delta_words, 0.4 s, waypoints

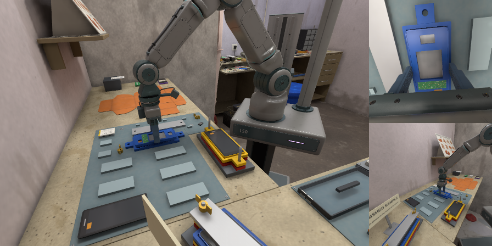R -123 341 562, 1 100 0, 31 0 -95, 70. Base. Camera 371, -2 47 88, 100 4 0

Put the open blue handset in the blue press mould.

R down 8 close 6 B500500500
